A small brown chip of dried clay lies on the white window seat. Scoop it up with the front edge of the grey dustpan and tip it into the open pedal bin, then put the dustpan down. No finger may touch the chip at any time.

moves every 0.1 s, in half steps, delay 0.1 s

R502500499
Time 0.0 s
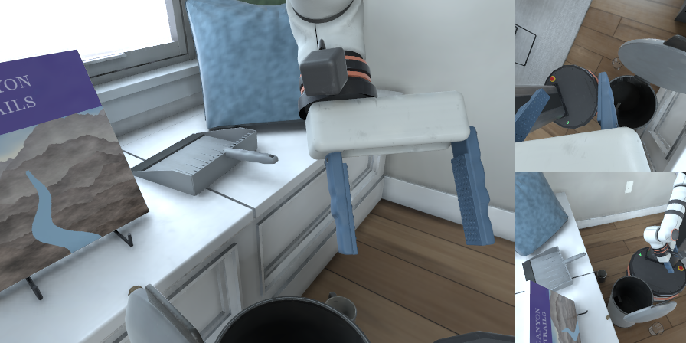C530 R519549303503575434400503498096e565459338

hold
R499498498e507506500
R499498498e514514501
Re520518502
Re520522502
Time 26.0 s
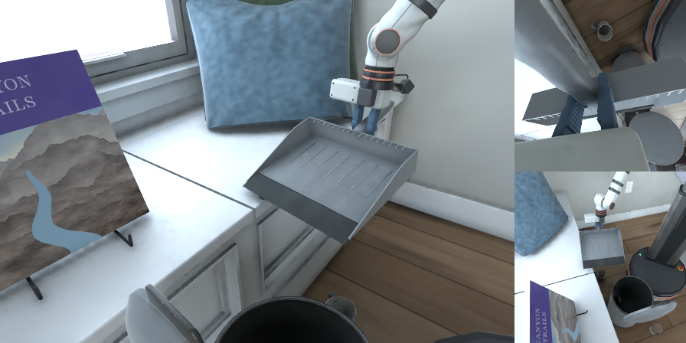C530 R559583424490599491567500426023e595473403

R500498493
R500496496498500501500
hold
hold
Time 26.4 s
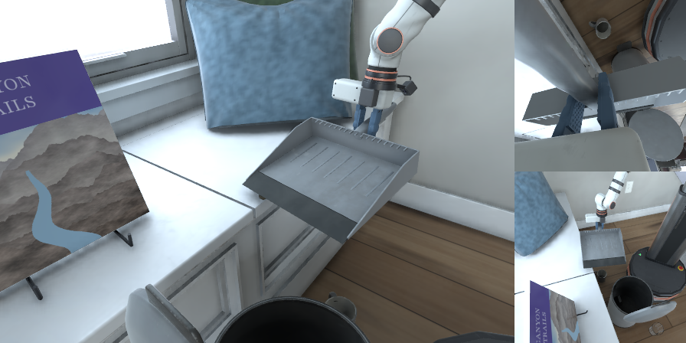C530 R559583423489599490566500425023e596472403

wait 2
R497498495499500503500
hold
R497498495
hold
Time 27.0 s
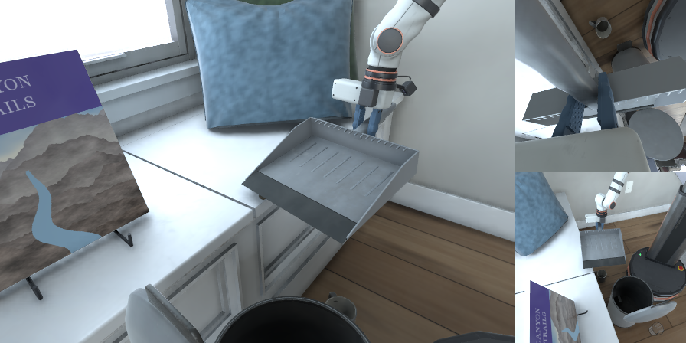C530 R558583423489599490566500425023e596472403

hold
hold
R498498489500506504500
R500500479500514507500
R502500471498518508500
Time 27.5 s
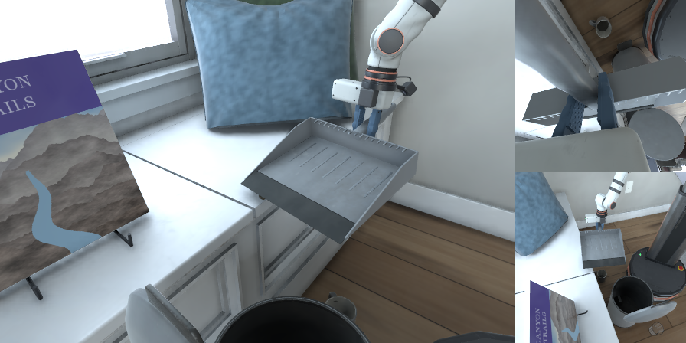C530 R558583422488599490565501424023e596472403

R504500467497520506500
R505502465496524505500
R504504463496526505500
R503502461496526505500
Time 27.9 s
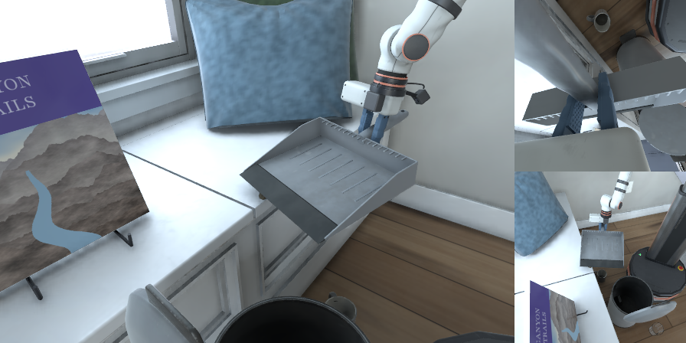C530 R559584416482598492551502414023e600472403

R505500460495526503500
R508502461495528503500
R508502461497528502500
R507500459497528502500
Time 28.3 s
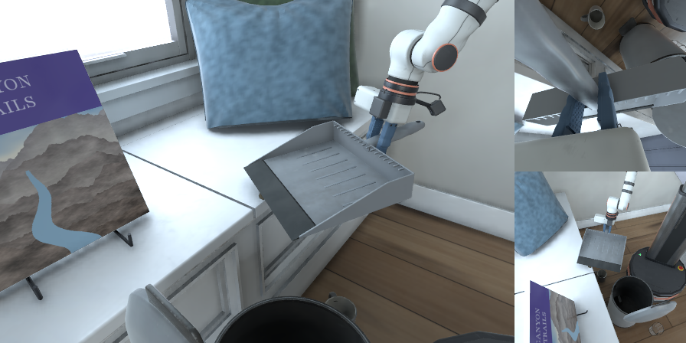C530 R560586409479598494532501405023e607474400

R507498459498530504500
R506498458499532503500
R507496457498532501500
R507494457498532501500
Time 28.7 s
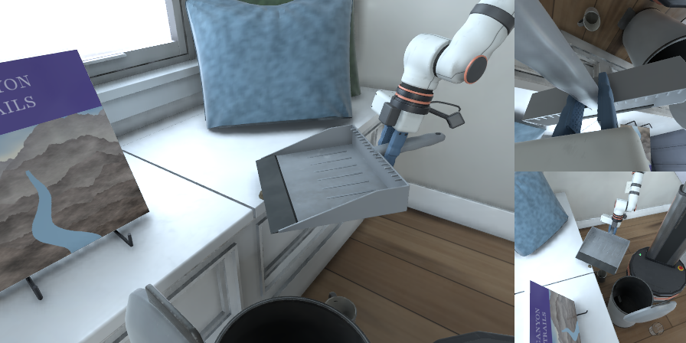C530 R562586400477597499508500400023e614477395

R507492459501532502500
R507490459502532503500
R507488459501532502500
R508486461501530502500
